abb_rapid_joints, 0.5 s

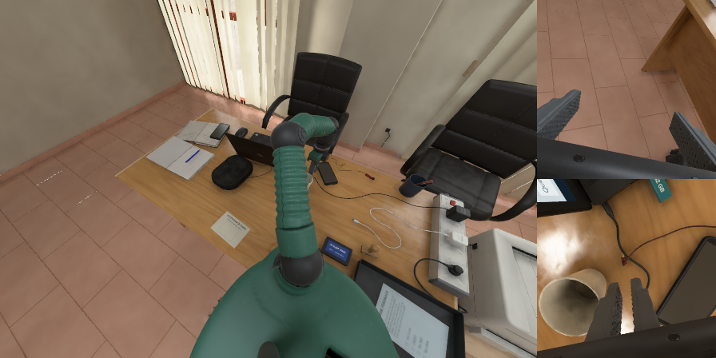R joints 47 53 -48 83 44 66 86, 191 -675 77, 3 6 -100, -16 -98 -7, 14. L joints 73 28 -3 106 49 75 58, 333 500 192, 63 -42 -66, -42 -89 17, 110. Torso joints 543. Base. Head -58 53. Camera 71 -63 772, 32 -51 -80, -85 -53 0
T_ROB_R: MoveAbsJ [46.6,53.5,-48.1,83.1,43.5,66.4,86.1], vmax, fine, tool0;
T_ROB_R: g_MoveTo 13.8;
T_ROB_L: MoveAbsJ [73.0,27.6,-2.8,105.6,48.7,75.0,57.9], vmax, fine, tool0;
T_ROB_L: g_MoveTo 110.0;
Set_torso [542.5];
Set_base [0.0,0.0,0.0];
Set_head [-58.1,52.6];

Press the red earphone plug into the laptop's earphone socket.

T_ROB_R: MoveAbsJ [48.1,59.5,-45.0,82.9,46.0,62.1,86.2], vmax, fine, tool0;
T_ROB_L: MoveAbsJ [73.0,27.6,-2.8,105.6,48.7,74.9,57.9], vmax, fine, tool0;
Set_base [0.0,-0.2,0.0];
